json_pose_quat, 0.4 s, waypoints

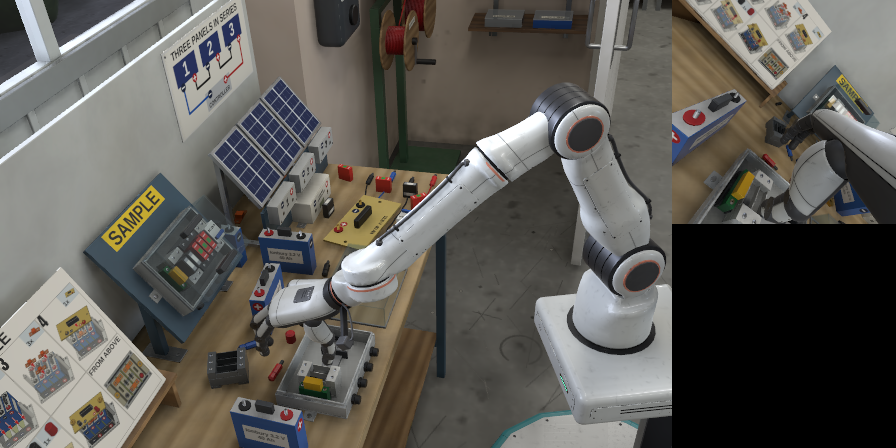R 706 25 102, 9 -19 -98, 94 -30 14, 105, tips 21 3 177, 34 130 178, 9 130 178, -14 58 87, -31 56 79. Base. Camera 589 1007 1102, 1 -81 -58, -99 5 -9
{"arm": {"position": [0.706, 0.025, 0.102], "rotation": [0.102, 0.806, 0.583, -0.019], "gripper": 0.105, "thumb": [0.021, 0.003, 0.177], "index": [0.034, 0.130, 0.178], "middle": [0.009, 0.130, 0.178], "ring": [-0.014, 0.058, 0.087], "little": [-0.031, 0.056, 0.079]}, "base": [0.000, 0.000, 0.000]}

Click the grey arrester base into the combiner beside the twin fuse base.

{"arm": {"position": [0.808, -0.005, 0.113], "rotation": [0.157, 0.730, 0.664, -0.034], "gripper": 0.111, "thumb": [0.021, 0.001, 0.177], "index": [0.034, 0.132, 0.178], "middle": [0.009, 0.132, 0.178], "ring": [-0.014, 0.058, 0.093], "little": [-0.030, 0.056, 0.083]}}
